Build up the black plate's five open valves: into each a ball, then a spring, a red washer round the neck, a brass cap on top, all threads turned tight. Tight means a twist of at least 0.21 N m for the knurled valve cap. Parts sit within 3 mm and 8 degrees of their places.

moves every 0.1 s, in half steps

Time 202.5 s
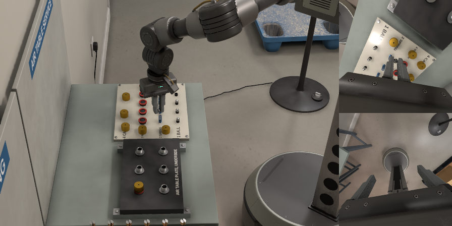C539 R606713747500600500561500579110e626630804 L490787610501600500407501464011e533685583

L463498400
L463498398
L463500400
L463502402
L465502408
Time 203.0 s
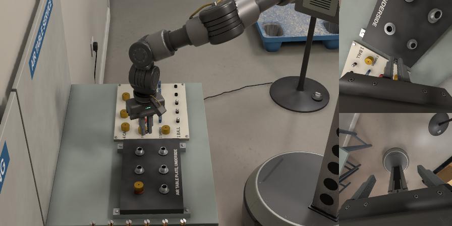C539 R606713747500600500561500579110e626630804 L480787583501600500407501464011e534686582

L471508422
L479514442
L488518464e484510522
L494518486
L498512498
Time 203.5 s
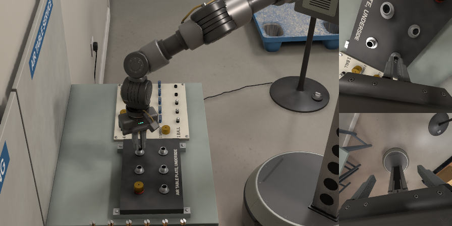C539 R606713747500600500561500579110e626630804 L476791572500600500407500464011e529689588

hold
hold
hold
L500498500500500500515
hold
hold
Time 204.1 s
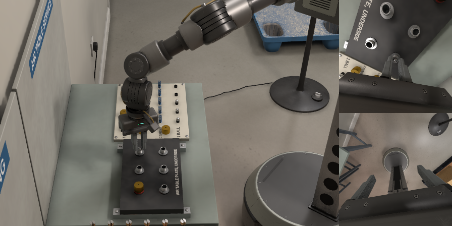C539 R606713747500600500561500579110e626630804 L476791572500600500407500464023e529689588

hold
hold
L502488502
L504478508
L512480526
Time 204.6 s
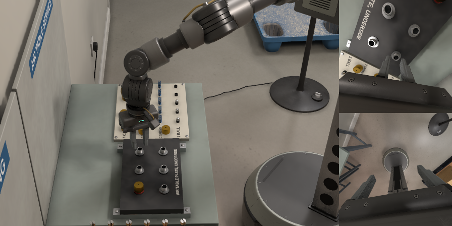C539 R606713747500600500561500579110e626630804 L477788573500600500407500464026e530688587

L522490548
L533496572
L539498592
L543498602
L545498602
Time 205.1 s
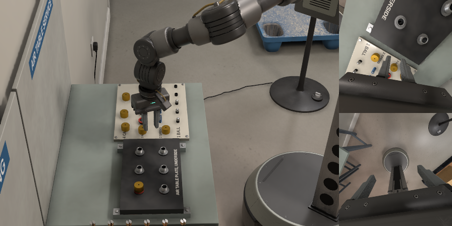C539 R606713747500600500561500579110e626630804 L486787595500600499407500464026e535685580

L545500604
L545502602
L545502604
L545504604
L545508602e468498538
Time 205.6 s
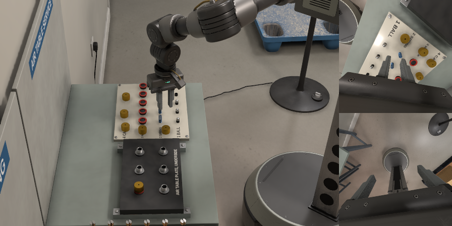C539 R606713747500600500561500579110e626630804 L498788622500600500407500464026e532685584

L545514602
L539522594
L535532580
L525540556
L516544534
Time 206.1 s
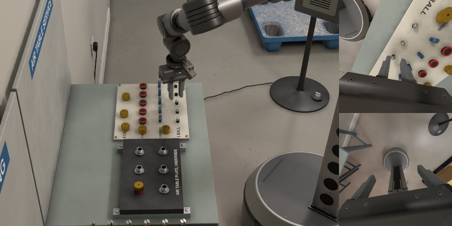C539 R606713747500600500561500579110e626630804 L506796643500600499407500464026e523688597

L506538514
L502528502
L502514498
L500504500
L500500500
hold
L500500500500500500483
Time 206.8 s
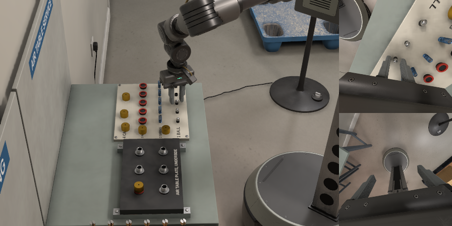C539 R606713747500600500561500579110e626630804 L507801644500600500407500464026e521691600

hold
hold
hold
hold
hold
L500496500
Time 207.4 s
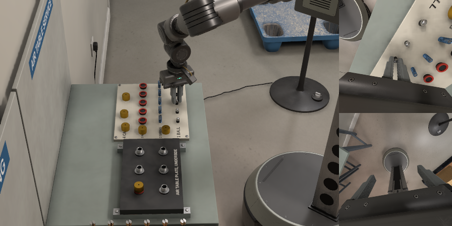C539 R606713747500600500561500579110e626630804 L507801644500600500407500464011e521691600

L500484500
L500470498
L500456486
L496450468
L493452442
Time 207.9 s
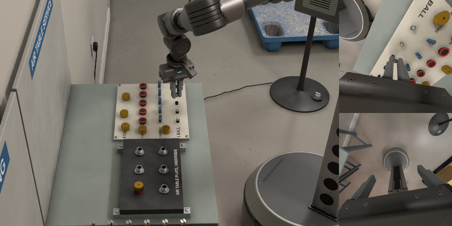C539 R606713747500600500561500579110e626630804 L506791639500600500407500464011e524687595

L489462418
L489474402
L487482396
L485488396
L485494396
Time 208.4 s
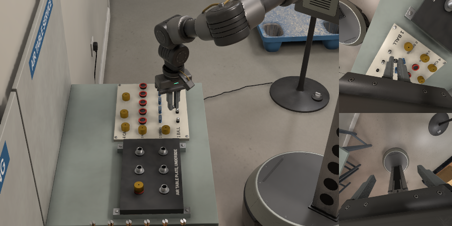C539 R606713747500600500561500579110e626630804 L503786613500600500407500464011e538684578

L487498394
L485498394
L485498394e536502472
L487500392e532504478
L487500394e524504484
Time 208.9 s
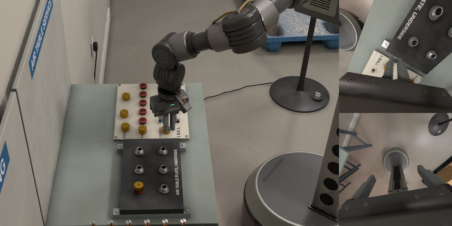C539 R606713747500600500561500579110e626630804 L499786585501600500407501464011e548684569

L485500394
L485500398
L487500398
L487498410
L491498424
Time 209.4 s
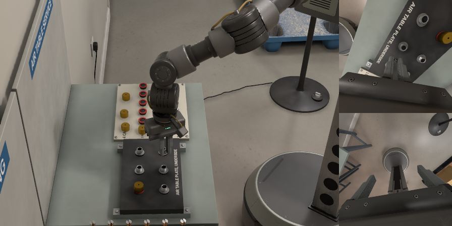C539 R606713747500600500561500579110e625630804 L496785559500600500407501464011e548684569

L493500444
L496500466
L498500484
hold
hold
hold
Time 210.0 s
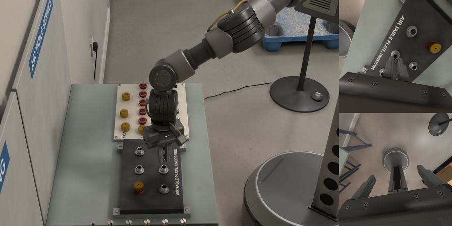C539 R606713747500600500561500579110e625630804 L495786552500600500407500464011e546685571

hold
L498510502
L498520502
L500522500
L502518500
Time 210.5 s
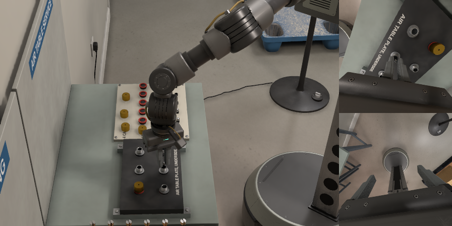C539 R606713747500600500561500579110e625630804 L495789552500600500407500464011e544685572

L502514500
L500508500
hold
L500500500
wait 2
L500500500500500500515
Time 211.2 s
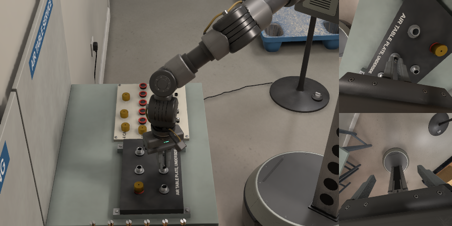C539 R606713747500600500561500579110e625630804 L495791552500600500407500464011e543686573

hold
hold
hold
L502492502
L502482506
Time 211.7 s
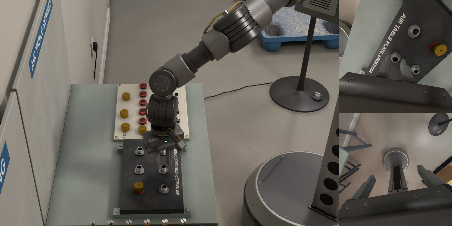C539 R606713747500600500561500579110e625630804 L495790552500600500407500464026e544686573

L504478520
L508484542
L511492568
L515498592
L517498608
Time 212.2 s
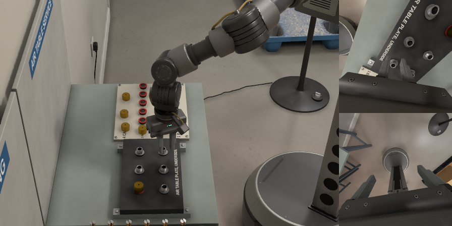C539 R606713747500600500561500579110e625630804 L498788569500600500407500464026e548684569

L517498612
L517500614
L519500612
L519500612
L519502612
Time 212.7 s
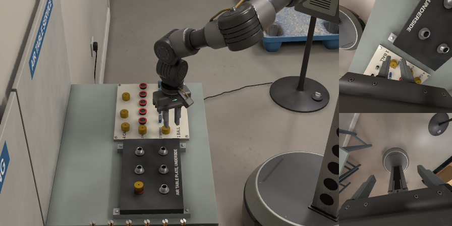C539 R606713747500600500561500579110e625630804 L502788599500600499407500464026e545684571

L519506614
L519510614
L517516606
L515526596
L513536578
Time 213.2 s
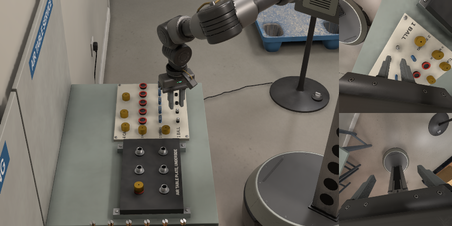C539 R606713747500600500561500579110e625630804 L506792627500600500407500464026e533686583

L509546550
L506544524
L502534508
L500520502
L500508500
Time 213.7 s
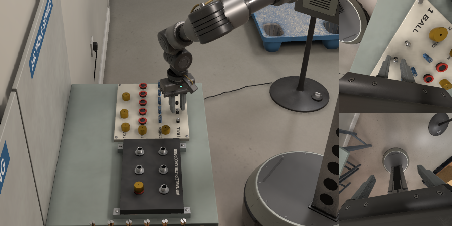C539 R606713747500600500561500579110e625630804 L507801631500600500407500464026e527691591

L500502500
hold
hold
L500498500500500502483
hold
L500500500500500500500
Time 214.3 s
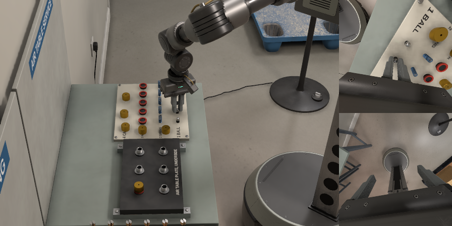C539 R606713747500600500561500579110e625630804 L507801631500600500407500464011e528691590

hold
L500490500
L500474500
L496460490
L490452472
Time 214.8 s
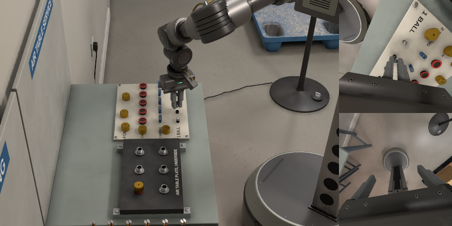C539 R606713747500600500561500579110e625630804 L506795630500600500407500464011e529689588

L481452448
L471460422
L463472402
L459484396
L457490394
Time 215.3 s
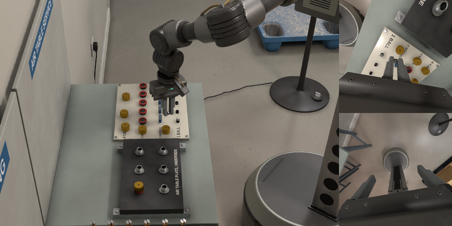C539 R606713747500600500561500579110e625630804 L498787607500600500407500464011e538685578

L459496394
L459498394
L459498392
L457498392
L459500394
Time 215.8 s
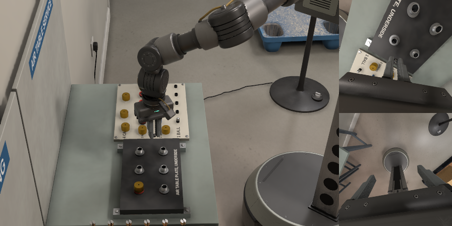C539 R606713747500600500561500579110e625630804 L487787578500600500407500464011e540685576

L459502394
L459504396e458522548
L463506406
L465508424
L479516448
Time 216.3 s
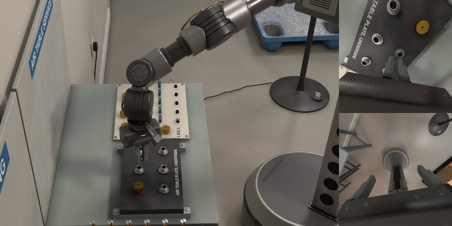C539 R606713747500600500561500579110e625630804 L478788554500600500407500464011e529694589

L488520474
L496518488
hold
hold
L500500502
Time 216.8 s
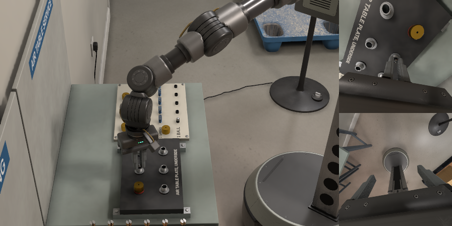C539 R606713747500600500561500579110e625630804 L477791552500600500407500464011e528701593

hold
L500500502500500500515
hold
hold
hold
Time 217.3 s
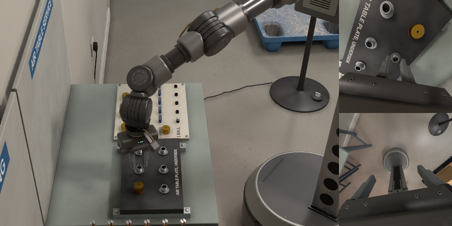C539 R606713747500600500561500579110e625630804 L477791552500600500407500464026e528701593

hold
hold
L500494500
L502482502
L508480514
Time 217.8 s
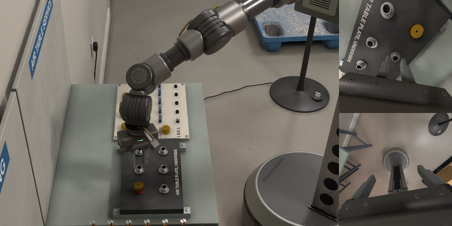C539 R606713747500600500561500579110e625630804 L477789553500600500407500464026e528699593

L518484534
L529492556
L537494578
L543496592
L547498600
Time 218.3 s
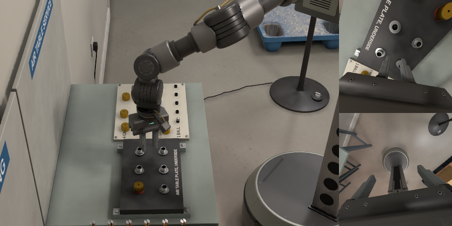C539 R606713747500600500561500579110e625630804 L485787571500600499407499464026e537686579

L547500600
L545500600
L547502600
L547502600
L549504599
